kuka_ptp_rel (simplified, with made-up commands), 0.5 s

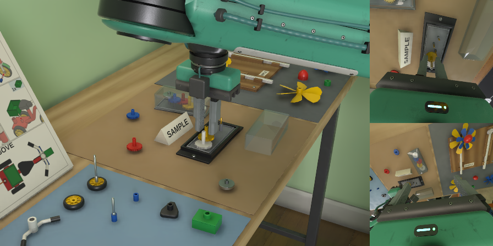R joints 104 15 -87 81 -77 98 -112, 611 -1 238, 0 0 -100, 0 -100 0, 110. L joints 108 39 -119 116 95 -69 -13, 505 166 40, 0 0 -100, -100 -7 0, 18. Torso joints 535. Camera 71 906 503, 48 -74 -47, -83 -55 1

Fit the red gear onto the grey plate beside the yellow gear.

R: PTP_REL {A1 -0.01, A2 -0.02, A3 -0.01, A4 -0.06, A5 0.00, A6 0.01, A7 -0.04}
L: PTP_REL {A1 1.47, A2 3.14, A3 1.68, A4 -4.92, A5 3.42, A6 -3.60, A7 -8.32}
L: GRIP(20.2)
